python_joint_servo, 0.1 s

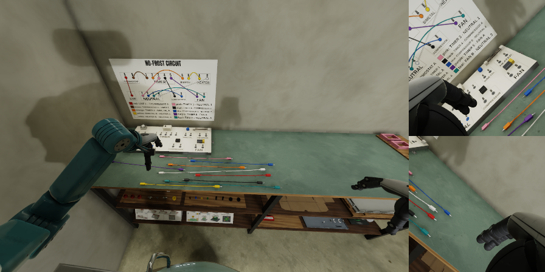R joints -20 41 45 130 58 -90 1, 306 -458 317, 0 0 -100, 100 0 0, 96, tips 15 -12 123, 21 106 124, 4 106 125. L joints 27 37 -22 127 29 -98 37, 438 241 308, 0 0 -100, -100 0 0, 96, tips 15 12 123, 21 -106 124, 4 -106 125. Torso joints 523. Base. Camera 102 8 727, 74 7 -66, 10 -100 0
right.servo_j([-0.340, 0.715, 0.792, 2.276, 1.013, -1.573, 0.015])
right.gripper.move(0.096)
right.move_thumb(0.015, -0.012, 0.123)
right.move_index(0.021, 0.106, 0.124)
right.move_middle(0.004, 0.106, 0.125)
left.servo_j([0.465, 0.646, -0.379, 2.209, 0.500, -1.714, 0.647])
left.gripper.move(0.096)
left.move_thumb(0.015, 0.012, 0.123)
left.move_index(0.021, -0.106, 0.124)
left.move_middle(0.004, -0.106, 0.125)
torso.move(0.523)
base.move(0.000, 0.000, 0.000)

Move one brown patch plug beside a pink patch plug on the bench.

left.move_middle(0.004, -0.104, 0.125)
